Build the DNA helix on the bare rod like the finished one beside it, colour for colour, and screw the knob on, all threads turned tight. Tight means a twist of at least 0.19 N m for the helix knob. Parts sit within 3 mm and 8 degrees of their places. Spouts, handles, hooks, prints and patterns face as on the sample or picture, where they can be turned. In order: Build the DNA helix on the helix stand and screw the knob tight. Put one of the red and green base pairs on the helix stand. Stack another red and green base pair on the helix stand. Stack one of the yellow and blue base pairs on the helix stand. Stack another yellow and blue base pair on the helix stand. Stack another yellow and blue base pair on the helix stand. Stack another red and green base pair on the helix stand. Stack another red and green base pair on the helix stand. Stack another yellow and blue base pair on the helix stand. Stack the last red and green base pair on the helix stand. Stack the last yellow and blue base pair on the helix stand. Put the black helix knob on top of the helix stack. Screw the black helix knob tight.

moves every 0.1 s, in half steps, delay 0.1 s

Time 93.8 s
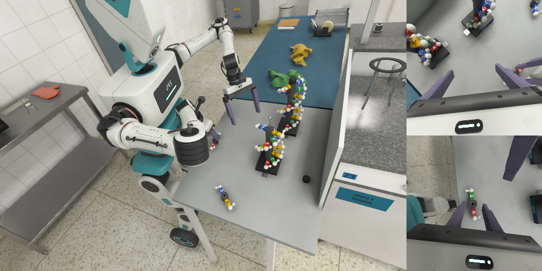C543 R475683437526591531577500436048e472600346 L517671448515595471412500452127e501596542

hold
R500500500500500500500
hold
R502510503
R506528508
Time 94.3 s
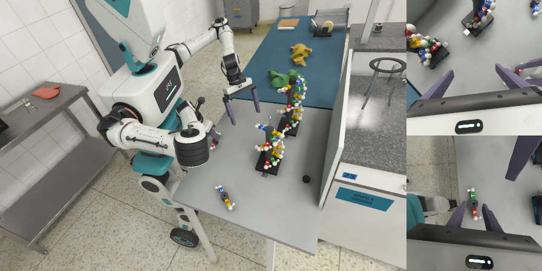C543 R475684437526591531577500436048e472601346 L517671448515595471412500452127e501597542

R507540510
R506542511
R504532509
R502516503
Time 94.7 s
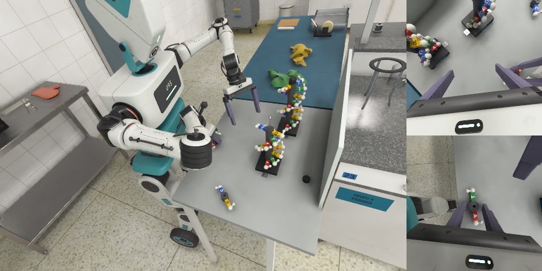C543 R476691439526591531577500436048e473607348 L517671448515595471412500452127e501596542

hold
hold
R500498500500500500471
hold
hold
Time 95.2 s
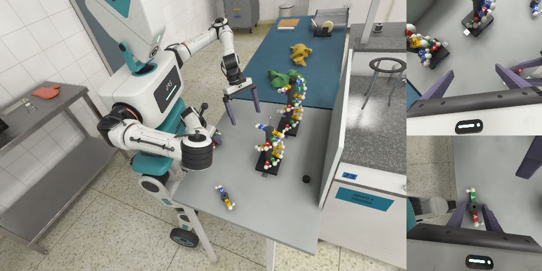C543 R476693440526591531577500436048e474609348 L517671448515595471412500452127e501596542

hold
hold
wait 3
R500478500e502478499
R502454499e498458501
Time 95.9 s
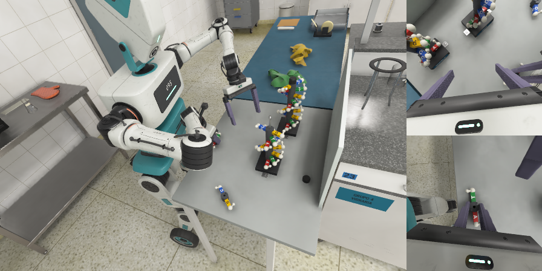C543 R476693440526591531577500436028e474609348 L517671448515595471412500452127e501596542

R504428492500508500500e493444488
R508408481500518500500e485438481
R512400473500528500500e481432482
R515402466500534500500e477434483
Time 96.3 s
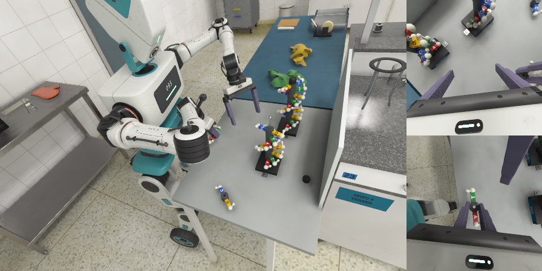C543 R477678438528591530573500431028e472597346 L517671448515595471412499452127e501597542

R519406463500538500500e473436481
R524408462500538500500
R530412460500536500500
R539420458498536501500
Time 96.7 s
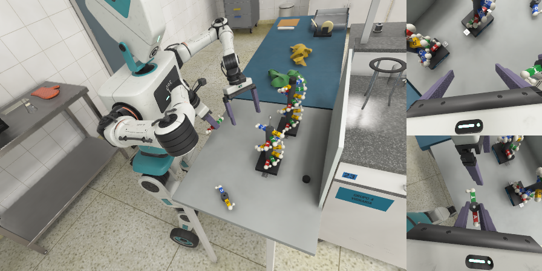C543 R481657430535591521551500414028e466583342 L517671448515595471412500452127e501597542

R549432458498538501500
R557440459500538500500
R566446458499538498500
R572452456499538498500e488476501
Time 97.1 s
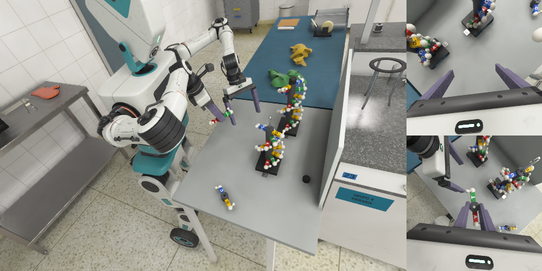C543 R492641421539592511525501403028e460576339 L517671448515595471412500452127e501597542

R579460455500536500500e494482505
R585466453500536500500
R589468452499538498500
R589470452499538498500
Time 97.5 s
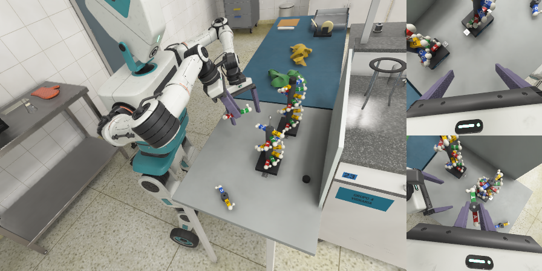C543 R506632412540592501500501400028e459572339 L517670448515595471412500452127e501596542

R589472455499536498500
R583474457500534497500
R565478466500526497500
R543486477499516498500
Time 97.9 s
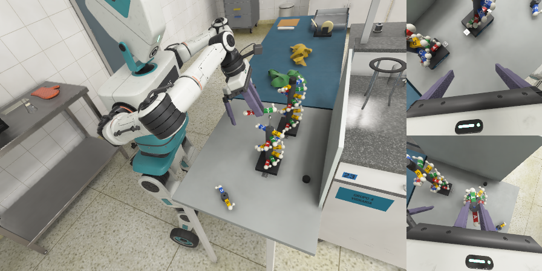C543 R525626402538592489472500404028e462571345 L517671448515595471412500452127e501596542

R522494489498508497500
hold
hold
hold
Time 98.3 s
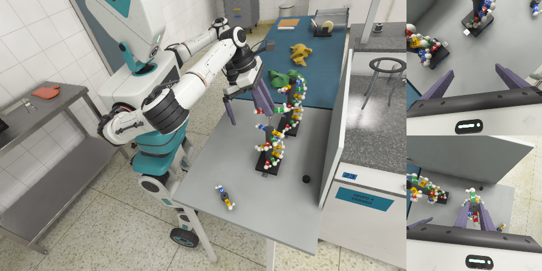C543 R533623397538591485462500408028e464571348 L517671448515595471412500452127e501596542

R501514502
R501530502
R500542500
R499546498
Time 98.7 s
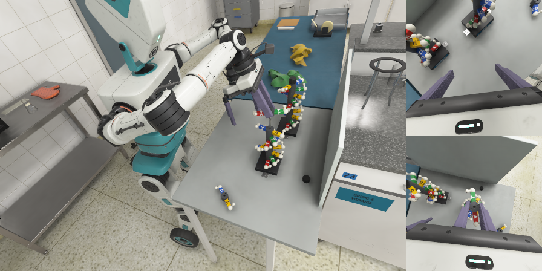C543 R534627398538591485462500408028e464572347 L517671448515595471412500452127e501596542

R500552500
R498556501
R498544501
R498526501
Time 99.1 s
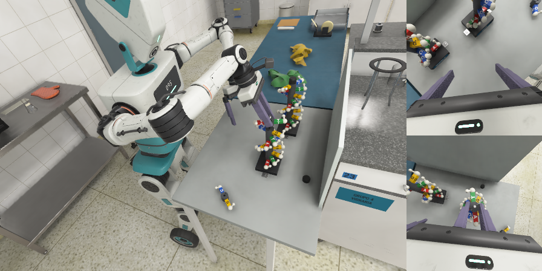C543 R534638397538591485462500408028e466577346 L517671448515595471412500452127e501596542

R498510501501500502500
hold
hold
hold
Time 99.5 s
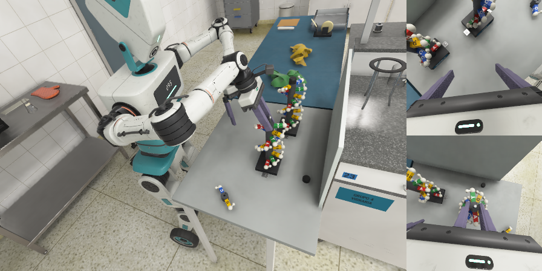C543 R534641397538591485462500408028e466579345 L517671448515595471412500452127e501596542

R500500500500500500518
hold
hold
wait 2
R500500500
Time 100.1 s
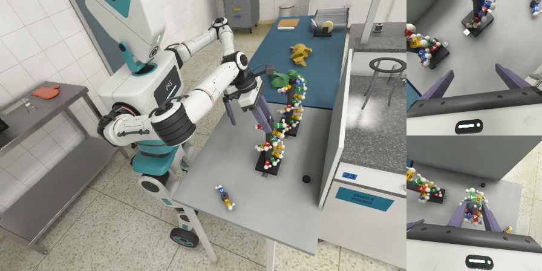C543 R533641397538591485462500408046e466579345 L517671448515595471412500452127e501596542

R492492503e496488501
R482478509
R466458511500498500540
R447444510500496500540
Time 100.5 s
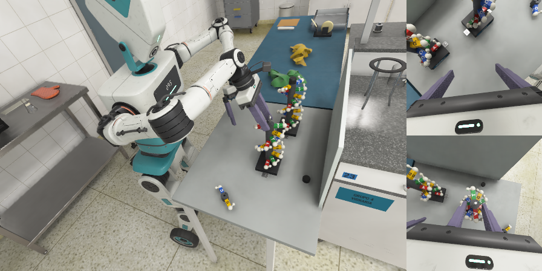C543 R531638399538591485462500407046e465577345 L517671448515595471412500452127e501596542

R437456493500492500540
R432490466498482501540
R434528447500476503540
R440554445500474503540
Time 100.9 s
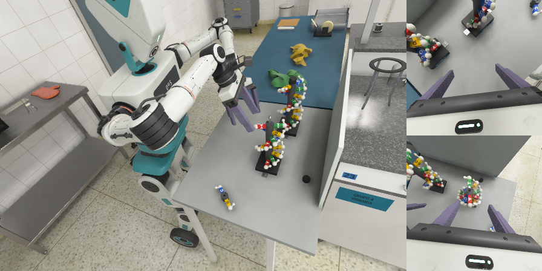C543 R517632395540591488472500404086e458573338 L517671448515594471412499452127e501596542

R447568447500474503536
R450572450500474503500
R451574452500474500500e432550436
R451574452500474500500e425546444
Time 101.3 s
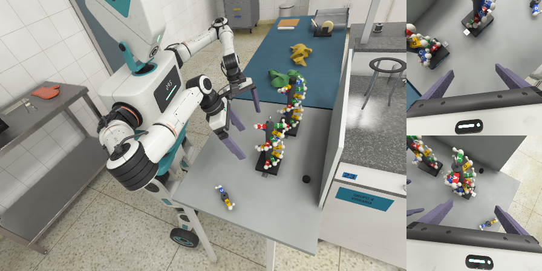C543 R505647383540592496491500400128e445583321 L517671448515594471412499452127e501596542

R451574452500474503500
R452574453500474503500
R452576453498474501500
R452576453498474501500
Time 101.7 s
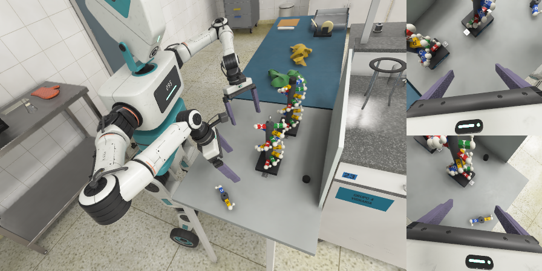C543 R494663373540592505512500401128e428594309 L517671448515594471412499453127e501597542

R452574453501476502500
R455570454501476502500
R461558462498480501500
R471542472498486501500
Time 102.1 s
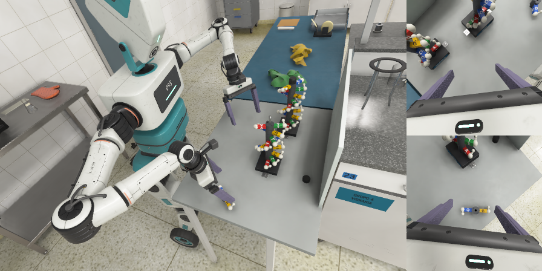C543 R484679363537592512530500405128e407604304 L517671448515594471412500453127e501597542

R484526485500490500500
hold
R499502498
hold
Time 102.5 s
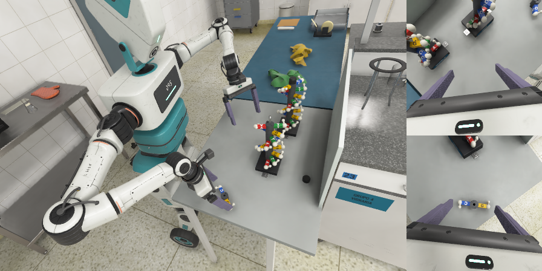C543 R481684360537592514536500407128e399606305 L517671448515595471412500452127e501597542

hold
R506520501
R511538504
R512544506
R511538504
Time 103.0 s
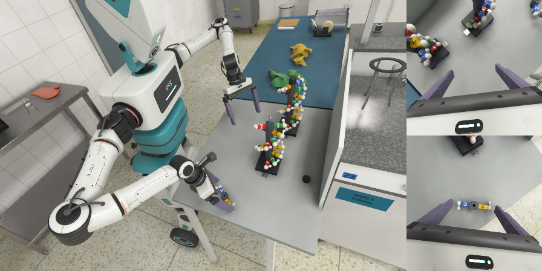C543 R483689361536592514536500407128e402607304 L517671448515595471412500452127e501597542

R507522502
hold
hold
R500500500500500500479
hold
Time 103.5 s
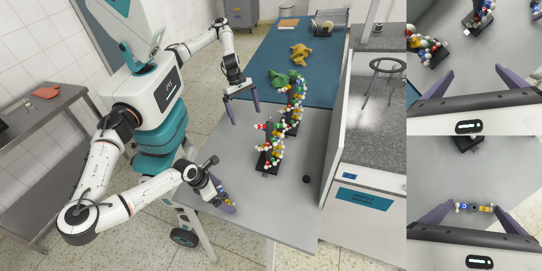C543 R484693361537592514536500407128e405609304 L517671448515595471412500452127e501596542

hold
hold
hold
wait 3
R500478500e499486498
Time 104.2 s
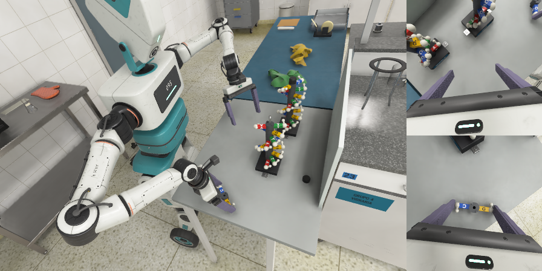C543 R484693361537592514536500407116e405609304 L517671448515595471412500452127e501597542

R501454502500502500500
R513428508500512500500
R524414515500522500500
R531416521498530501500
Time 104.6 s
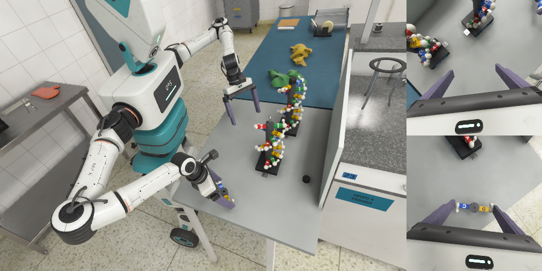C543 R484686362537592514534500406116e405605304 L517671448515595471412500452127e501596542

R537424525498536501500
R539426525500538500500
R538428524502536499500e577454525
R538428524500536500500e575446529
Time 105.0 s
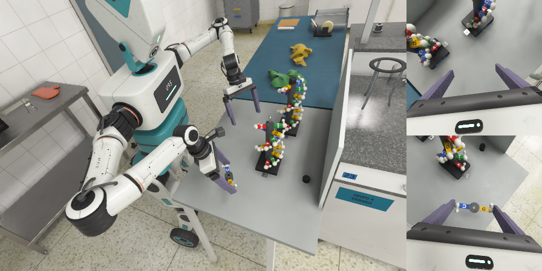C543 R492666367539592502507500400116e420599306 L517671448515595471412500452127e501596542

R538428524500538500500e576450538
R538428527500538500500e570452540
R538430527500536500500e565448546
R539432525500536500500e559448551
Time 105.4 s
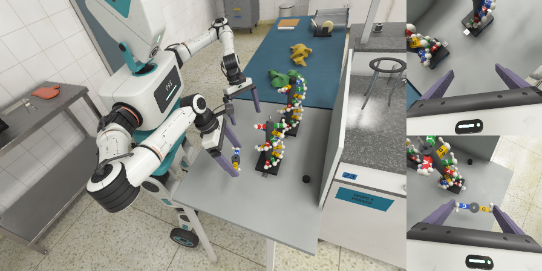C543 R501650372538592491478500402116e436587314 L517671448515595471412500452127e501596542

R541434527500538497500e555450556
R540438530500538497500
R541442531500536500500
R543446533500536500500
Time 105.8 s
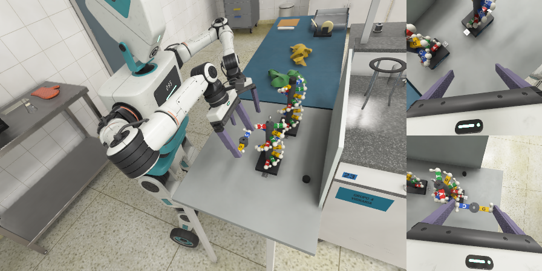C543 R508637378535592482454500411116e449576326 L517671448515595471412500452127e501596542

R545452533499536498500
R551462537499536498500
R554474542500536500500
R558488544500536497500
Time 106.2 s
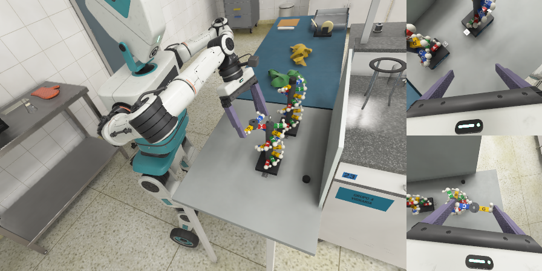C543 R519625386527592472429499430116e460569343 L517671448515595471412500452127e501596542

R558496544500534497500
R549500535500526497500
R534502525500518497500
R516500511
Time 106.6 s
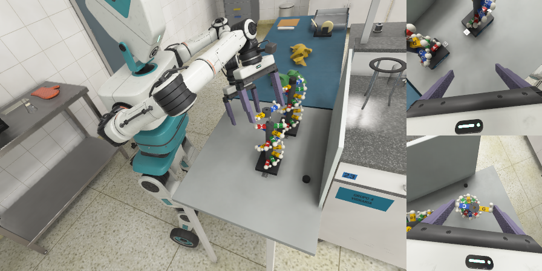C543 R531623395519592466414500450116e469569362 L517671448515595471412500452127e501596542

hold
R502500499
R502500499500500500500
hold
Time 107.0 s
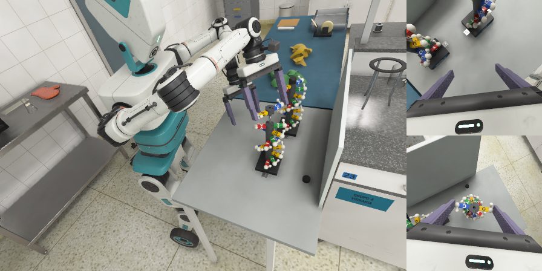C543 R533623397519592466412501453116e470570365 L517671448515595471412500452127e501597542

R500502500
R500512500
R500522500
R500530500
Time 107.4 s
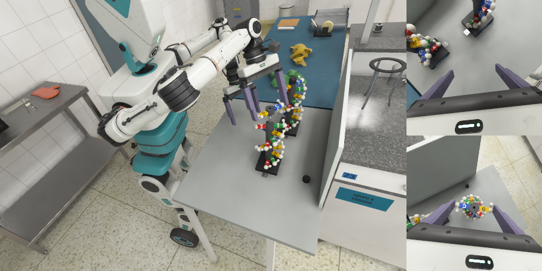C543 R533624397519592466412500453116e470570365 L517671448515595471412500452127e501597542

R500534500
R500534500
R500534500
R500528500
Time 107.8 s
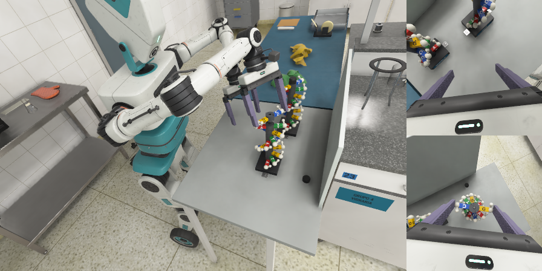C543 R533631397519592465412500453116e471573364 L517671448515595471412500452127e501597542

R500518500
hold
hold
R500502500500500500512
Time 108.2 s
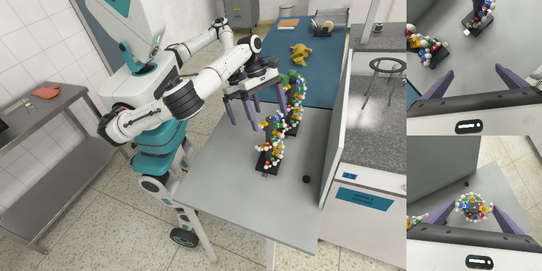C543 R533636397519592466412500453116e472575363 L517671448515595471412500452127e501597542

hold
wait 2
R500500500
hold
R500496503
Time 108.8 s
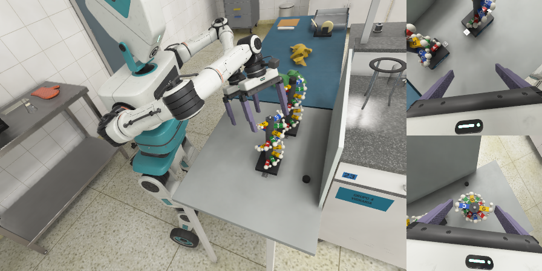C543 R533636397519592466412500453128e472575363 L517671448515595471412500452127e501597542

R496480511
R486460518500498500460
R467444513500494500460
R446440501500488500460e465448477
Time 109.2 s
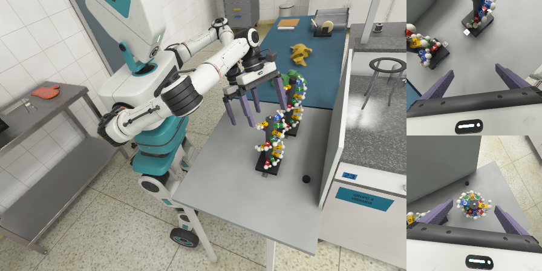C543 R531630399519592466412501452128e471573364 L517671448515595471412500452127e501597542

R430458470500482500500e446446443
R419484446498476501460e441468412
R418502432500474503460e437492397
R421508429501474502460
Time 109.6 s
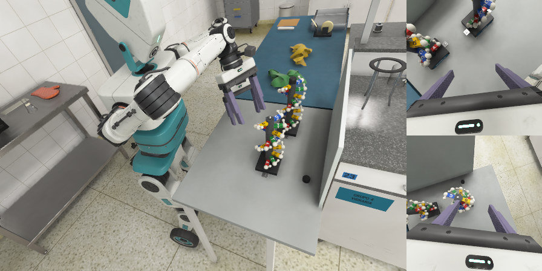C543 R515623392525591468421501439088e461563352 L517670448515594471412499453127e501597542

R432520426500472503500
R445536421498468501500
R467556420498466501500
R488570424500466503500
